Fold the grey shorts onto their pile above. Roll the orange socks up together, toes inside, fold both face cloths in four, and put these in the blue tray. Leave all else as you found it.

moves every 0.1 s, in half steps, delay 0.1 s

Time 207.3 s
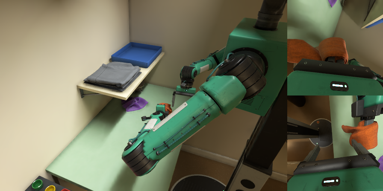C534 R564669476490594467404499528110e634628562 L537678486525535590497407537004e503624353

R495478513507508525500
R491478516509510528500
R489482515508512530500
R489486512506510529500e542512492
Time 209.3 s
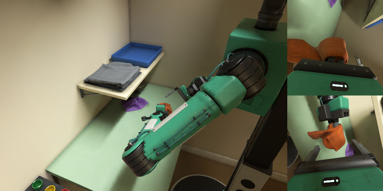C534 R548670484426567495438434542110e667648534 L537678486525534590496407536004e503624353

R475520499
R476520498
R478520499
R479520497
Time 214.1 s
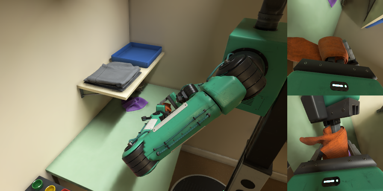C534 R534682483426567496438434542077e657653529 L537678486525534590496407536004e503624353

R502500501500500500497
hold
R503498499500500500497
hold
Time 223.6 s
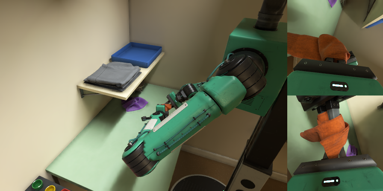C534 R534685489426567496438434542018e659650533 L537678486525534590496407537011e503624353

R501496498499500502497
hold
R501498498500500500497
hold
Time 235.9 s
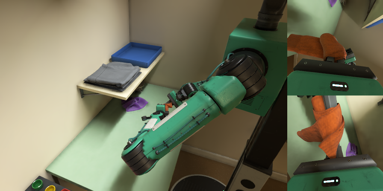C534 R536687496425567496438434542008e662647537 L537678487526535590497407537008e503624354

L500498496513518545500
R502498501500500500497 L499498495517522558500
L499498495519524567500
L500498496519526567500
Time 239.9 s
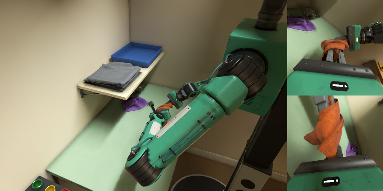C534 R536687496426567496438434542007e662647537 L535676479525534590593464487013e506623344

L500494488504506514500e508504486
L500494493503504511500e508502491
hold
L503498499
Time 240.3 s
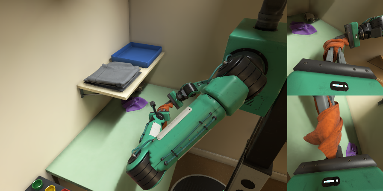C534 R536687496426567496438434542007e662647538 L534675477525534590595475483013e507623342

hold
hold
hold
hold
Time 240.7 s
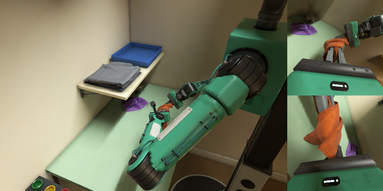C534 R536687496426567496438434542007e662647537 L534675477525534591595476483013e508623341

hold
L503498499500500500495
hold
L501498498500500500497
hold
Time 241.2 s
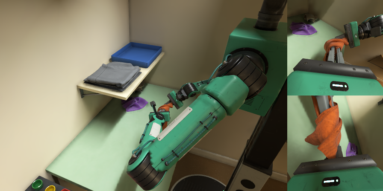C534 R536687496426567496438434542007e662647537 L534675477525534591595475483004e508623341

hold
hold
L503498499500500500497
hold
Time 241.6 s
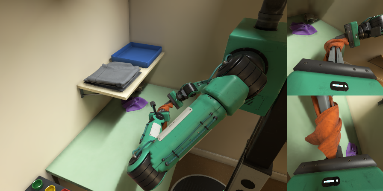C534 R536687496426567496438434542007e662647537 L534675477525534591595475483003e508623341

R501496498
R500496493 L503498499500500500504
R499494486
R498492480
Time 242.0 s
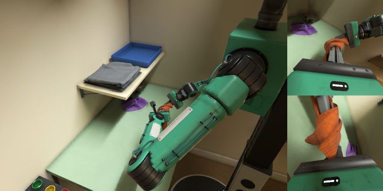C534 R536687495426567496438434542007e661648537 L534675477525534590595475483003e508623341

R496490479
R497490477
R498492480e486508492
R497492485e489504496
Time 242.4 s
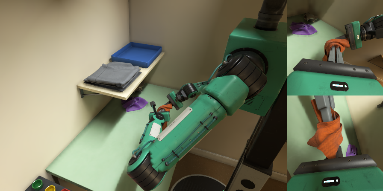C534 R535685491426567496438434542007e660650534 L534675477525534590595475483003e508623341

R498494492e492502498
Re496502500
hold
R503498499
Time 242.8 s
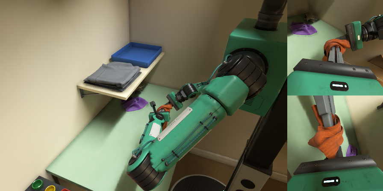C534 R534684489426567496438434542007e658650533 L534675477525534590595475483003e508623341

hold
hold
hold
hold
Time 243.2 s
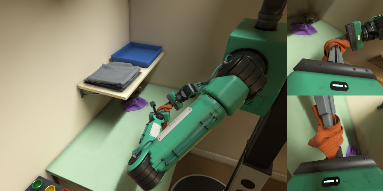C534 R534684489426567496438434542007e658650533 L534675477525534590595475483003e508623341

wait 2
L504500505
L505502507
L505502512
L505504515
L507506516
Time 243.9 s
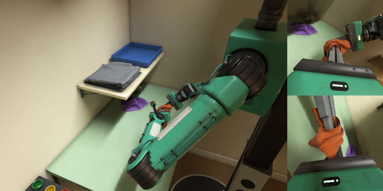C534 R534684489426567496438434542007e658650533 L534675478525534591595475483003e507623343

L507504516
L506502513
L505502507
hold
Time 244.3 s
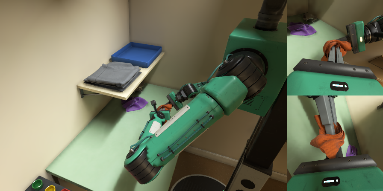C534 R534684489426567496438434542007e658650533 L535677481525534590595475483003e505624347

L503498502
hold
hold
hold
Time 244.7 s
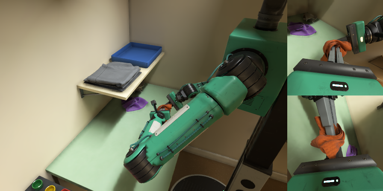C534 R534684489426567496438434542007e659650533 L536677482525534591595475483003e505624347

hold
hold
hold
hold
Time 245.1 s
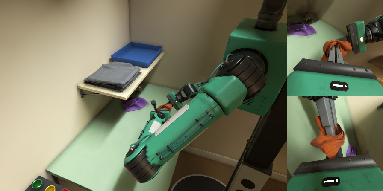C534 R534684489426567496438434542007e659650533 L536677482525534590595475483003e505624347

hold
hold
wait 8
R503498499500500500535
hold
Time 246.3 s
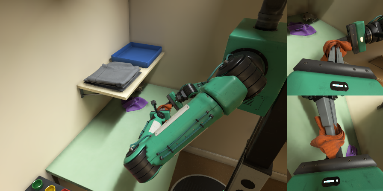C534 R534684489426567496438434542007e658650533 L535677482525534590595475483003e505624347

hold
hold
hold
R501500498 L502500501
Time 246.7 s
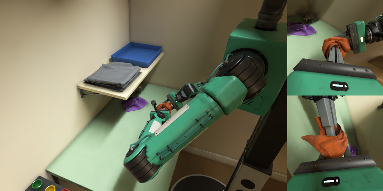C534 R534684489426567496438434542042e659650534 L536677482525534590595475483003e505624348

R501502498 L502500504
R502502497 L506500506
R502504497 L507502508
L506502510
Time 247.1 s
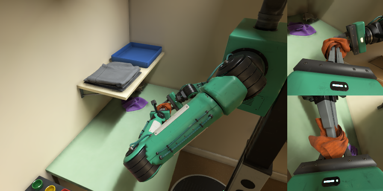C534 R534685489426567496438434542042e658651533 L536677483525534591595475483003e505624348

R501504498 L504502509
L505500507
R502502497 L504500505
hold
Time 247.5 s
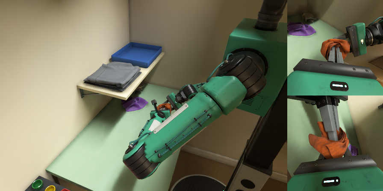C534 R534686489426567496438434542042e659651533 L536678485525534590595475483003e504624351

hold
hold
hold
hold
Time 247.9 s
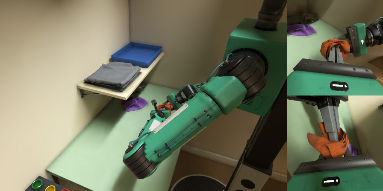C534 R534686489426567496438434542042e659651532 L536678485525534590595475483003e504624351

hold
hold
hold
hold
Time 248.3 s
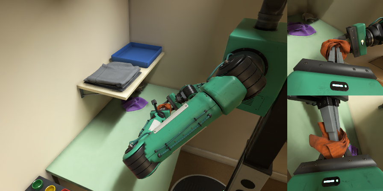C534 R534686489426567496438434542042e659651532 L536678485525534590595475483003e504624351

hold
hold
hold
hold
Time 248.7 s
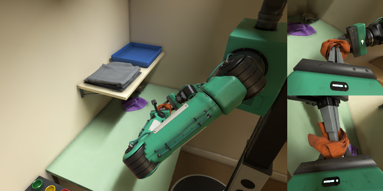C534 R534686489426567496438434542042e659651532 L536678485525534590595475483003e504624351

hold
hold
hold
hold
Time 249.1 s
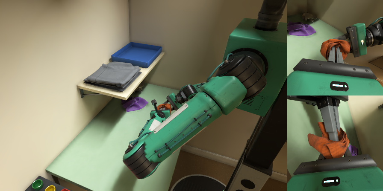C534 R534686489426567496438434542042e659651532 L536678485525534590595475483003e504624351

R500500500500500500528
R498500499
R494502499
R494504499
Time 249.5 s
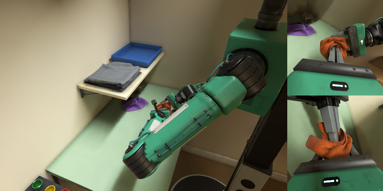C534 R534686489426567496438434543070e658651532 L536678485525534591595475483003e504624351

R496504500
R497502501
R500500500
hold
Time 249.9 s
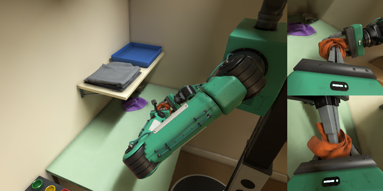C534 R532688489426567496438434542070e657652532 L536678485525534590595475483003e504624351

hold
hold
hold
hold
